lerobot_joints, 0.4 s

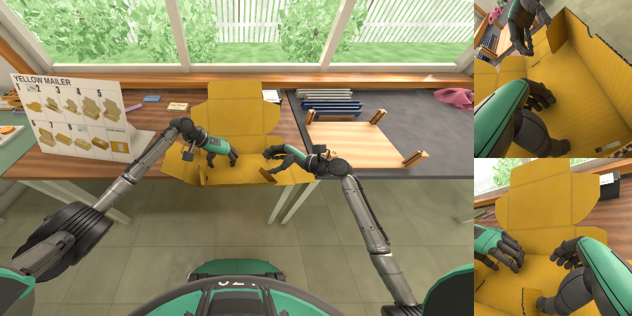R joints 1 21 -2 110 65 -57 16, 466 -115 841, -3 81 -58, 100 4 0, 62, tips 14 9 125, 21 85 125, 4 85 125, -13 86 122, -27 89 109. L joints 39 24 -38 87 66 -76 -51, 490 55 797, 0 0 -100, -12 99 0, 62, tips 15 -8 125, 21 -85 125, 4 -84 125, -12 -86 122, -27 -88 109. Torso joints 254. Base. Head 0 45. Camera 126 -1 1300, 62 0 -79, -1 -100 0
{"right_j1.pos": 1.0, "right_j2.pos": 20.8, "right_j3.pos": -1.6, "right_j4.pos": 109.8, "right_j5.pos": 65.1, "right_j6.pos": -56.6, "right_j7.pos": 16.5, "right_grip.pos": 64, "right_thumb_x.pos": 14.4, "right_thumb_y.pos": 8.6, "right_thumb_z.pos": 124.5, "right_index_x.pos": 21.1, "right_index_y.pos": 85.5, "right_index_z.pos": 125.4, "right_middle_x.pos": 3.9, "right_middle_y.pos": 85.3, "right_middle_z.pos": 125.3, "right_ring_x.pos": -12.5, "right_ring_y.pos": 86.0, "right_ring_z.pos": 121.7, "right_little_x.pos": -27.4, "right_little_y.pos": 88.9, "right_little_z.pos": 109.3, "left_j1.pos": 39.4, "left_j2.pos": 24.3, "left_j3.pos": -38.0, "left_j4.pos": 87.1, "left_j5.pos": 66.5, "left_j6.pos": -76.2, "left_j7.pos": -50.7, "left_grip.pos": 65, "left_thumb_x.pos": 15.1, "left_thumb_y.pos": -7.5, "left_thumb_z.pos": 124.7, "left_index_x.pos": 21.1, "left_index_y.pos": -85.1, "left_index_z.pos": 125.3, "left_middle_x.pos": 4.2, "left_middle_y.pos": -84.4, "left_middle_z.pos": 124.9, "left_ring_x.pos": -12.2, "left_ring_y.pos": -85.7, "left_ring_z.pos": 121.8, "left_little_x.pos": -27.5, "left_little_y.pos": -88.5, "left_little_z.pos": 108.8, "t1.pos": 254.4, "forward.pos": 0.0, "left.pos": 0.0, "turn_left.pos": 0.0, "pan.pos": -0.4, "tilt.pos": 45.4}

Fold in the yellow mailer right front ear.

{"right_j1.pos": -4.1, "right_j2.pos": 17.4, "right_j3.pos": -4.3, "right_j4.pos": 114.2, "right_j5.pos": 59.0, "right_j6.pos": -54.2, "right_j7.pos": 18.1, "right_grip.pos": 64, "right_thumb_x.pos": 16.3, "right_thumb_y.pos": 9.1, "right_thumb_z.pos": 125.1, "right_index_x.pos": 21.0, "right_index_y.pos": 85.6, "right_index_z.pos": 125.4, "right_middle_x.pos": 4.0, "right_middle_y.pos": 86.0, "right_middle_z.pos": 125.1, "right_ring_x.pos": -12.8, "right_ring_y.pos": 86.4, "right_ring_z.pos": 121.7, "right_little_x.pos": -28.0, "right_little_y.pos": 90.3, "right_little_z.pos": 108.6, "left_j1.pos": 39.0, "left_j2.pos": 24.0, "left_j3.pos": -38.4, "left_j4.pos": 85.8, "left_j5.pos": 66.1, "left_j6.pos": -75.6, "left_j7.pos": -51.4, "left_grip.pos": 65, "left_thumb_x.pos": 15.1, "left_thumb_y.pos": -9.5, "left_thumb_z.pos": 124.8, "left_index_x.pos": 20.8, "left_index_y.pos": -85.7, "left_index_z.pos": 125.5, "left_middle_x.pos": 3.2, "left_middle_y.pos": -88.3, "left_middle_z.pos": 126.0, "left_ring_x.pos": -12.3, "left_ring_y.pos": -85.8, "left_ring_z.pos": 121.8, "left_little_x.pos": -27.5, "left_little_y.pos": -88.9, "left_little_z.pos": 108.9, "t1.pos": 253.5, "forward.pos": 0.0, "left.pos": -0.1, "turn_left.pos": 0.0, "pan.pos": -0.4, "tilt.pos": 45.4}
